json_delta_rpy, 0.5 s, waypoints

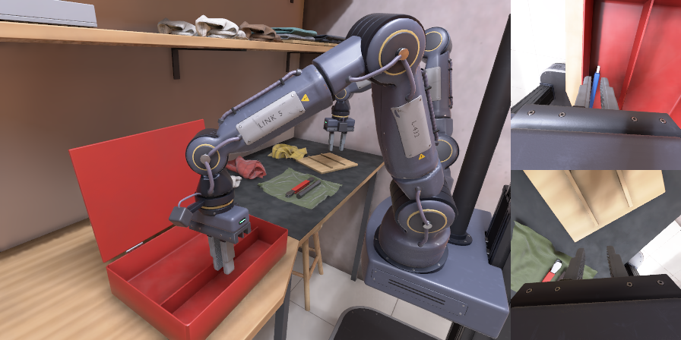R 407 -291 116, 0 0 -100, -77 -64 0, 34. L 345 507 95, -12 0 -99, 99 -1 -12, 14. Base. Camera 57 845 471, 51 -77 -38, -83 -56 2

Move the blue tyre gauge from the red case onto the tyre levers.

{"right": {"position": {"x": 0.1, "y": 0.1, "z": 0.0}}, "left": {"position": {"x": 3.8, "y": 2.3, "z": -76.9}, "rotation": {"roll": -0.1, "pitch": 1.2, "yaw": -1.1}}, "base": {"forward": 0.0, "left": -0.2, "turn_left": 0.0}}
